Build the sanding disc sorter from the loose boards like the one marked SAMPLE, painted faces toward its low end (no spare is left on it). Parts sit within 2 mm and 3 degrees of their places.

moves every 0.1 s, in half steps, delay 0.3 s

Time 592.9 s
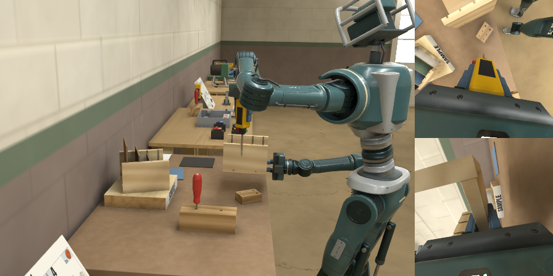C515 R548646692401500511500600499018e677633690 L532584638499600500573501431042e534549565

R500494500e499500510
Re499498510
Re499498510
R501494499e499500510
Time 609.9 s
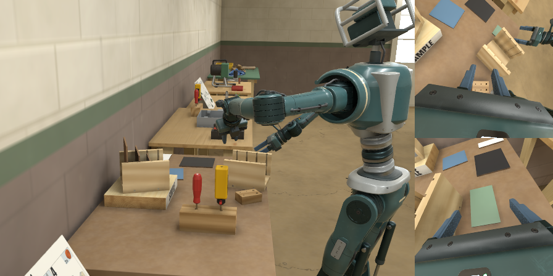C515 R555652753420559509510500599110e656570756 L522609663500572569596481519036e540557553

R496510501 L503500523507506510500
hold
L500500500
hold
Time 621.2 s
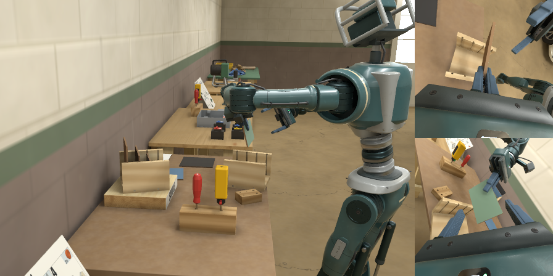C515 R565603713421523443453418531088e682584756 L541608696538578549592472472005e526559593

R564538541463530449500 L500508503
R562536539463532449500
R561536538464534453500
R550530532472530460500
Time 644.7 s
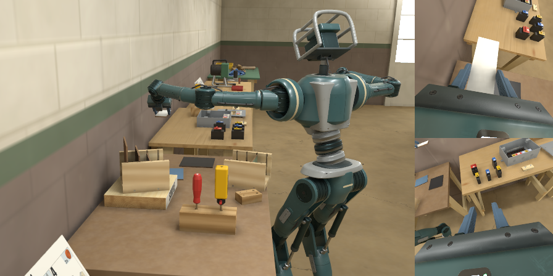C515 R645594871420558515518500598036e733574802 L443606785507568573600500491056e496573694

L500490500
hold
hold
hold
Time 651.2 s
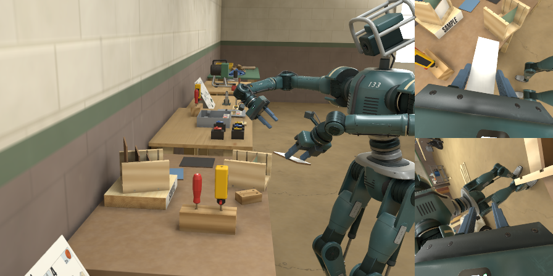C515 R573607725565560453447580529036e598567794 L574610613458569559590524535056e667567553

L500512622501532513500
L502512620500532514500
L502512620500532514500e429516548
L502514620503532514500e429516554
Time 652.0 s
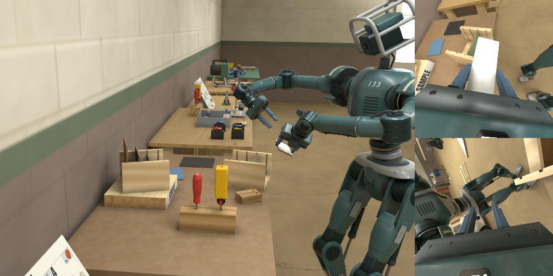C515 R572607725565560453447580529036e597566794 L576616665479564574590542490056e638574569

L500512616506528517500
L502512609506526514500
L502508581506520511500
L500506551503514508500
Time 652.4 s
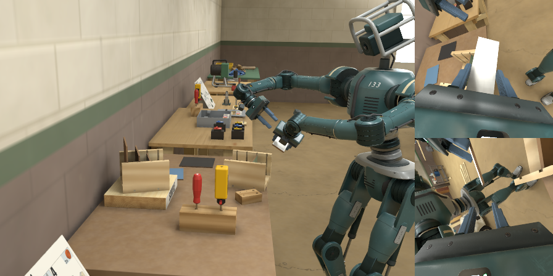C515 R572607725565560453447580529036e597566794 L576619691489559580581552472056e626581585

L500504523
hold
hold
hold
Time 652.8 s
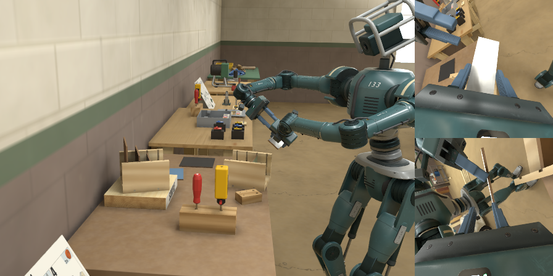C515 R572607725565560453447580529036e597566794 L577621709497555583571560462056e619587600

hold
hold
R500500497
hold
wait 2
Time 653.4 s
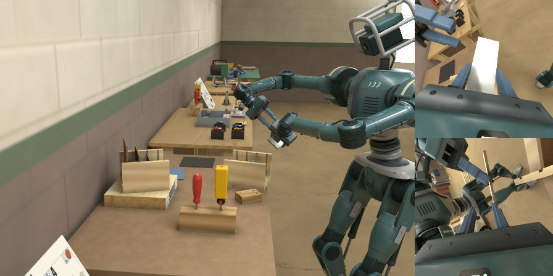C515 R572607725565560453447580529036e597566794 L577621710497555583570560462056e619587600

R501508499
R500518494
R503534489499498501500
R504546484497498500500
R510548482
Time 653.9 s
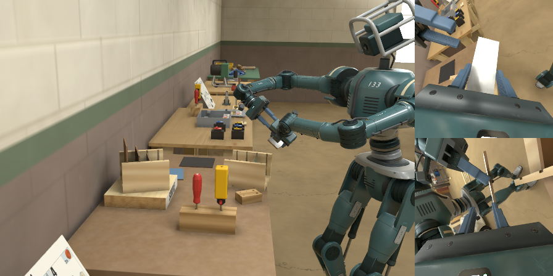C515 R572607725565560453447580529036e597566794 L577621710497555583570560462056e619587600

R515542482
R523534480
R524526482
R518518487
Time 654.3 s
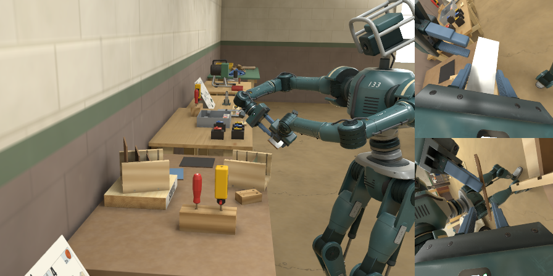C515 R573616721566559453447580527036e595569792 L577621710497555583570560462056e619587600

R511510491
R506504497
hold
R500500500
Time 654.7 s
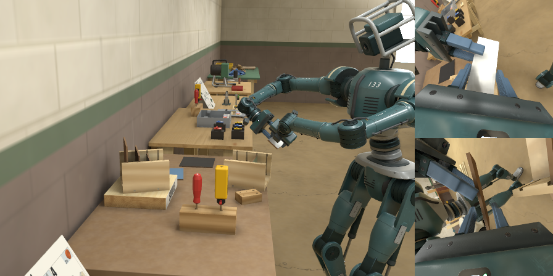C515 R578622718566559453447580527036e595570792 L577621710497555583570560462056e619587600

R500500500500498500464
hold
hold
hold
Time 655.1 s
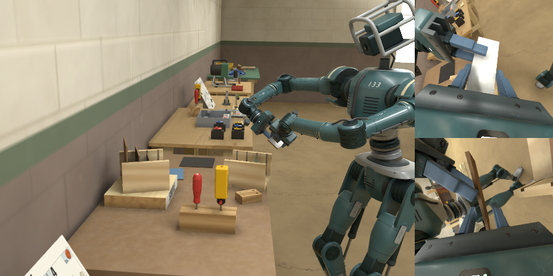C515 R578623717565559453447580527036e596570792 L577621710497555583570560462056e619587600

hold
hold
hold
hold
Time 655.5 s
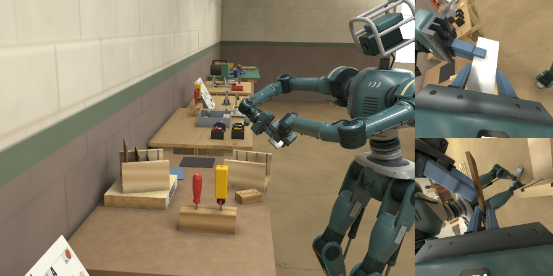C515 R578623717566559454447580527007e595570792 L577621710497555583570560462056e619587600

hold
hold
L500500500500500500517
hold
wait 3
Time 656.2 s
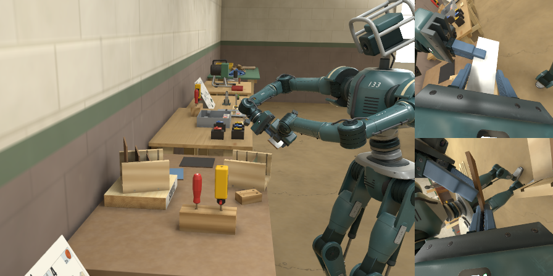C515 R578623717566559454447580527005e595570792 L577621710497556583570560462057e619587600

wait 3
L501496496
L501490487
L500478469
R499500499 L501466448501498499500
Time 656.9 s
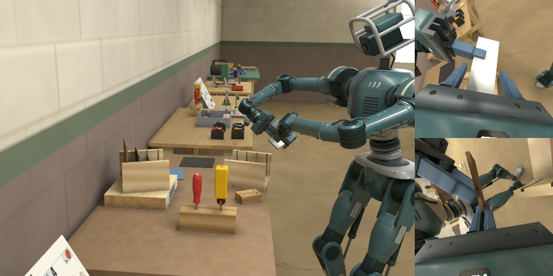C515 R578623717566559454447580527005e595570792 L577621710497555583570560462073e619587600

R491502494501500507500 L504462428501490493500
R479504487506496520500 L504466411501480482500
R462506476511490534500e479484479 L504472400504468470487e546472422
R443510466517486548500e469478466 L504482391508456460500e559468415
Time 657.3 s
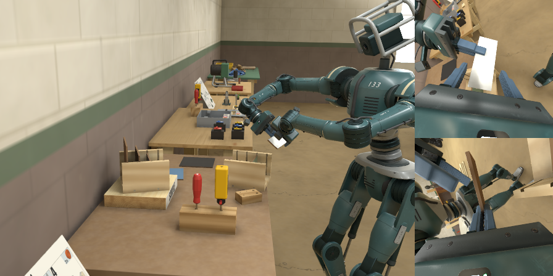C515 R578623717566560454446580527005e595571792 L577616701496555583571560463073e621585595

R433514462521484555500 L504486388510450456500e566470419
R433514465520484554500 L504488385511450455500
R448514473516486541500 L502486387513450456500
R470512485510492524500 L502488393514452458500
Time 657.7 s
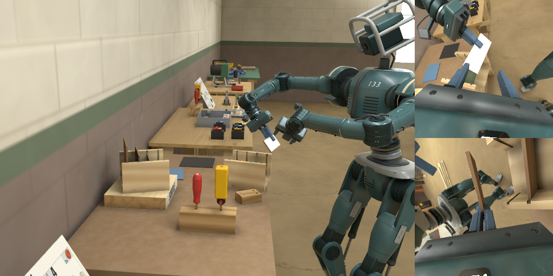C515 R569625712549580465425559529005e591568788 L578611680487554583590541487060e631579578

R487510493506496511500 L503488409513460465500
L501492436510472476500
L501496465506484486500
L501500487
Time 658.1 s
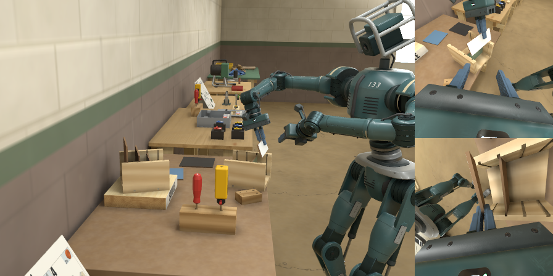C515 R559628707530593478410535527005e585566781 L578608656475553581597510524060e647575563

hold
R500500500 L500500500500500500500
hold
R500502500
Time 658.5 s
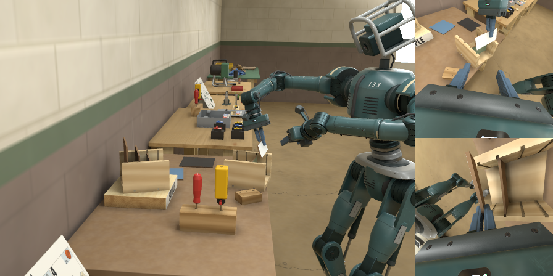C515 R559628707529593479410534527005e585566780 L578607649471553580594500534060e653573559

R500508500
R501514499499500501500
R503518497
R501518499
R500514500
R500508500
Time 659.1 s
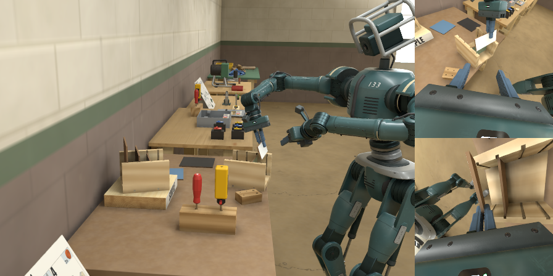C515 R559630706529593478410534527005e585566780 L578607649471553580594500534060e653573559

R500506500
R500504503
R500502506
hold
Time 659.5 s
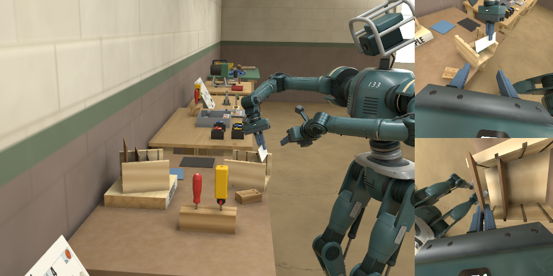C515 R559633706529593478410534527005e584567780 L578607649471553580594500534060e653573559

R501500501503500500500
R500502500504500499500
R499502501504500499500
hold
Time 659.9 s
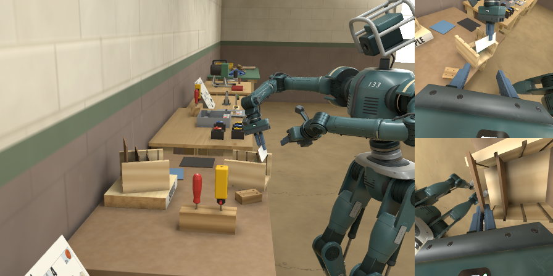C515 R559633707529593478410534527005e585568780 L578607649471553580594500534060e653573559

R496500501
R496500501501500501500
R496500501503500506500
R497500500504500516500
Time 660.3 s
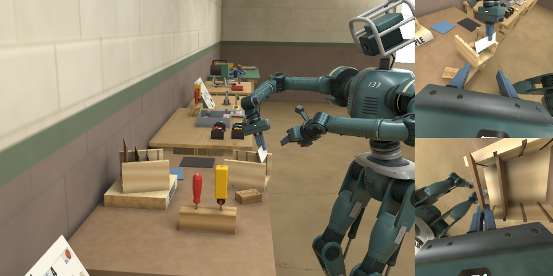C515 R559634707529593480410534528005e584568779 L578607649471553580594500534060e653573559

R500500500506500523500
R501500499507500527500
R501502499509500528500
R501504499507500527500
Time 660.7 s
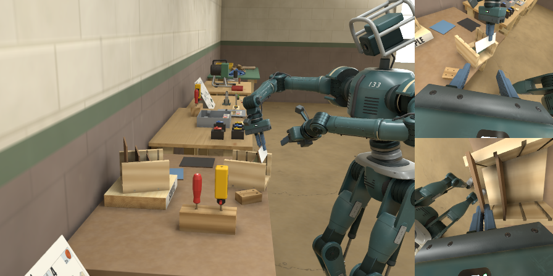C515 R560633707524596482408528528005e584567780 L578607649471553580594501534060e653573559

R503506500504500521500
R503508500503500517500
R503510497503500514500
R503506497503500511500
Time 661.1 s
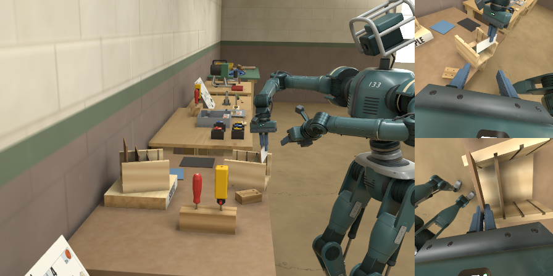C515 R561634706506599488405509529005e585566781 L578607649471553580594501534060e653573559

R501502499
hold
hold
R500512500
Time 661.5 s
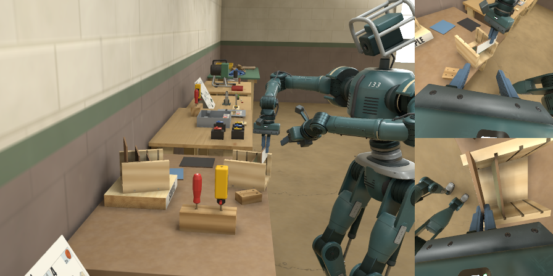C515 R562635706497599490404500530005e586566782 L578607649471553580594500534060e653573559

R500526500e496502493
R500540500
R500550500
R500558500
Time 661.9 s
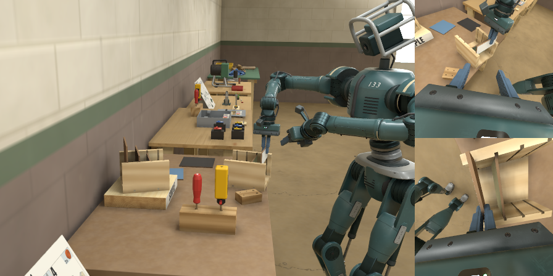C515 R562637706497599490404500530005e586566782 L578607649471553580594501534060e653573559

R500558500
R500554500501500499500
R500548500
R501534499
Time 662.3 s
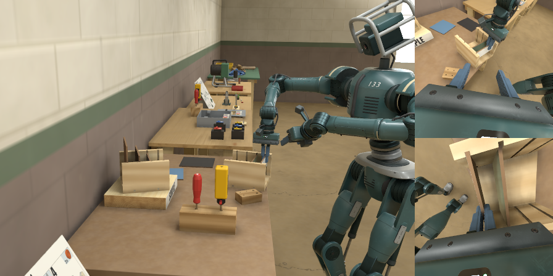C515 R562648706497599490404500530005e584569780 L578607649471553580594500534060e653573559

R500522500
R500514500
R500510500
R500506500
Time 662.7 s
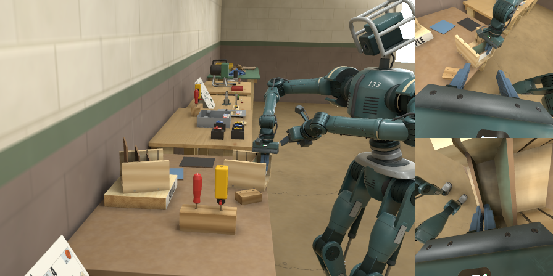C515 R562657706497600491404500529005e583573777 L578607649471553580594500534060e653573559

hold
hold
R500500500
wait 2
L500500500
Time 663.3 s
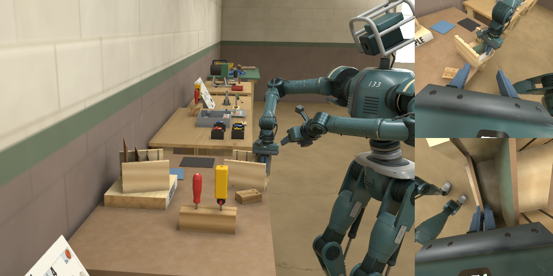C515 R562658706497600491404500530005e583574777 L578607650471553580594501534060e653573559

R500502500500500500517
R500504500
hold
hold
R500496500
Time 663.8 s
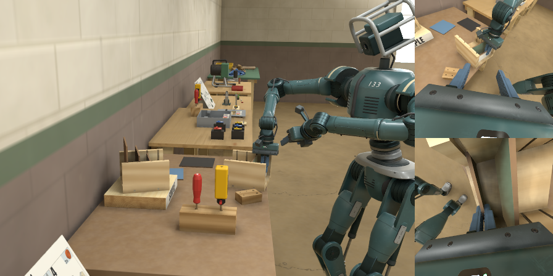C515 R562658706497600491404500530008e583574777 L578607649471553580594501534060e653573559

R501486501
R501466504
R501440504
R500420503
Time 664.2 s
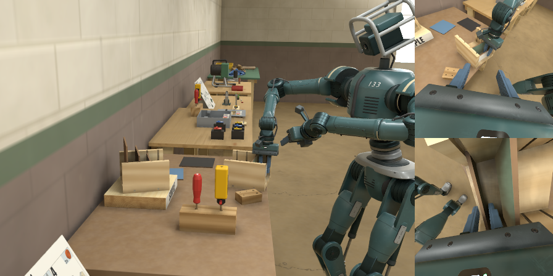C515 R562658706497600491404500530022e583574777 L578607649471553580594500534060e653573559

R499404501
R500406500
R500428500
R500452500
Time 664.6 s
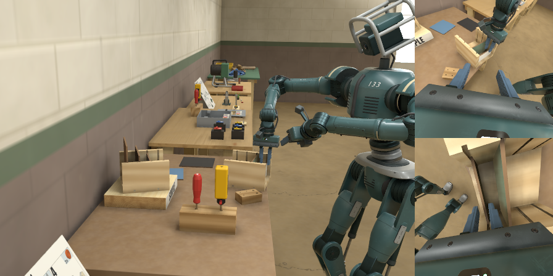C515 R562647707497600491405500530022e585570780 L578607650471553580594500534060e653573559

R500476500
hold
hold
hold
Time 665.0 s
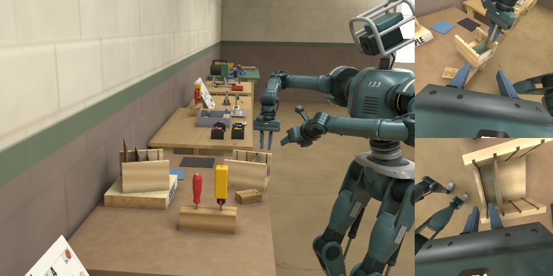C515 R562631707497600491404500530022e586565783 L578607649471553580594500534060e653573559

B500500497
B502499490
B503498481
B504496473
B506495465
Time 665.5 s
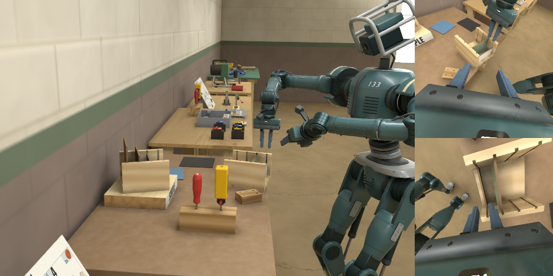C515 R562630707497600491405500530022e587565783 L578607650471553580594500533060e653573559

B507495458
B508494451
B509493443
B510492437
